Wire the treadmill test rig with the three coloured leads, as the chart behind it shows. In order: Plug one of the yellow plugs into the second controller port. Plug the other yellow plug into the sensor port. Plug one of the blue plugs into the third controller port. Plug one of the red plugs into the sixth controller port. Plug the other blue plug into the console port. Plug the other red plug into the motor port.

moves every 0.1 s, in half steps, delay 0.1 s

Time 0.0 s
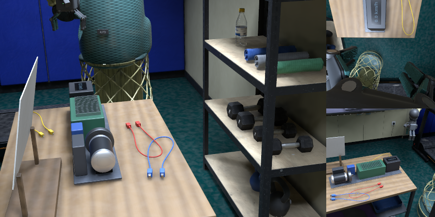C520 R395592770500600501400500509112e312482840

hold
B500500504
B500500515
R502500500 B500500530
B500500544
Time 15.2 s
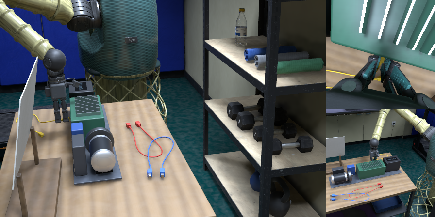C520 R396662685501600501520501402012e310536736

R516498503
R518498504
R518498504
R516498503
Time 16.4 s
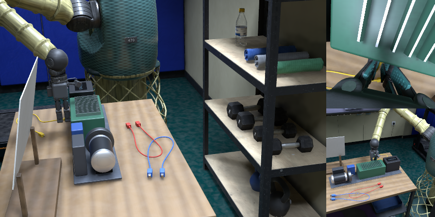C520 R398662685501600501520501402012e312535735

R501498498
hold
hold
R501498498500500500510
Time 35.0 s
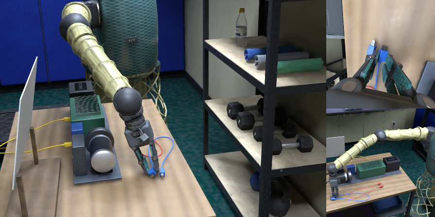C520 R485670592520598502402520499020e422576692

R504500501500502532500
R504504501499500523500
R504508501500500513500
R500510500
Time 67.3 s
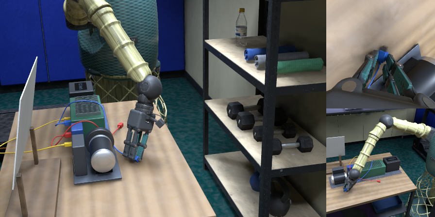C520 R469671617472592472438461432023e423539700

hold
R500500500506500495500
R500498500509500490500
R496498499517500485500
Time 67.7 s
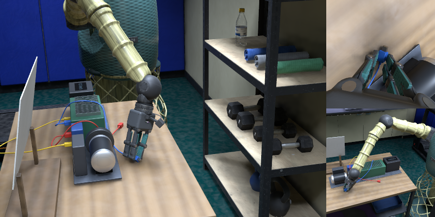C520 R469671616475594475437465431022e420540699

R496498499524500478500
R495496496527502475500
R495496496527500473504
R498502499524500478500
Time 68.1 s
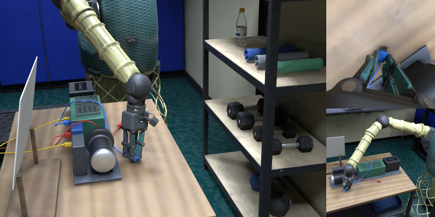C520 R468670616492599494433490427020e405548695

R498506499515500486500
R502510501508500494500
R501514503503500499500
R501518503500500500500
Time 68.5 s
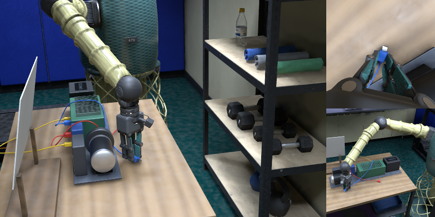C520 R468671616499600501432500427020e401552694

R501520503
R500514500e499512497
R500514500500500500504e495514496
hold
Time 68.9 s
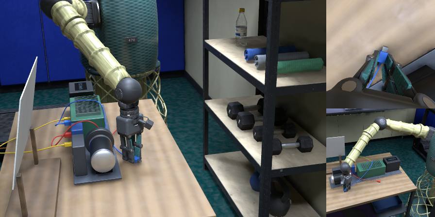C520 R468672616500600500432500427019e400554693

hold
R501510503501500503500
hold
hold
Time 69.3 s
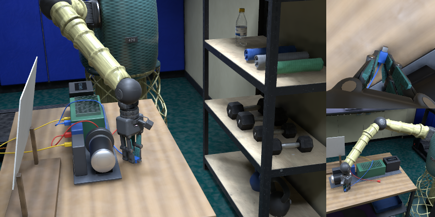C520 R468672616499600500432500427018e400554693

R499506502502498501500
R499496502502496501500
R501474504501494503500
R502448507499490502500
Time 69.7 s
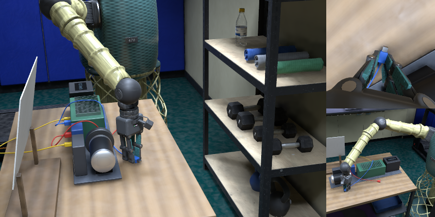C520 R468671616499600501434500425018e399553694

R503422518500486500500
R501410530500486500500e471440518
R499408544500486500500
R495412555502486501500
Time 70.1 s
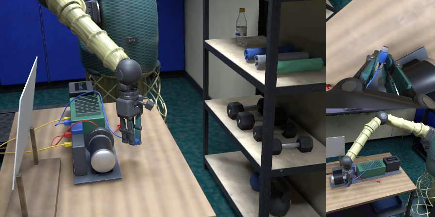C520 R468653622499600500442500418018e394539698

R488416563502486501500
R480424569502484501500e443434534
R462442572503484499500e428446534
R444460572503486499500e421454536
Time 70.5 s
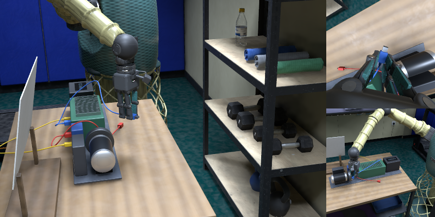C520 R463637637499600500452500412018e382524706

R430474574502486501500e415460538
R426480575502486501500e412468539
R421484576502486501500e411472543
R420486575502484501500e410478545
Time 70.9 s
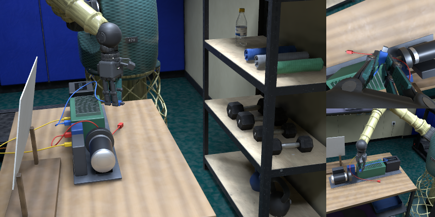C520 R448632653500600500462500408018e362516715

R418486573502484501500e410484547
R417490570502486501500e409490549
R412494565502486501500e406498552
R408500557501486503500e406508552
